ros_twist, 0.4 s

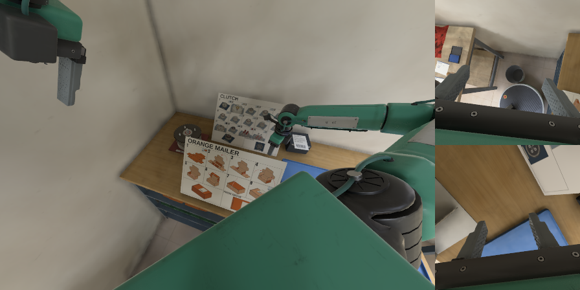R 385 -518 151, 1 0 -100, 29 -96 0, 63. L 378 99 619, 10 59 -80, 64 -65 -40, 110. Base. Head -30 49. Camera 121 -42 714, 57 -33 -75, -50 -87 0

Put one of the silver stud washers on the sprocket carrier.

right_twist: {linear: {x: -0.230, y: -0.163, z: -0.004}, angular: {x: 0.00, y: 0.01, z: 0.28}}
right_gripper: {position: 0.063}
left_twist: {linear: {x: 0.000, y: 0.001, z: 0.000}, angular: {x: 0.00, y: 0.00, z: 0.00}}
left_gripper: {position: 0.110}
cmd_vel: {linear: {x: 0.000, y: 0.000}, angular: {z: 0.000}}
head: {pan: 0.00, tilt: 0.00}
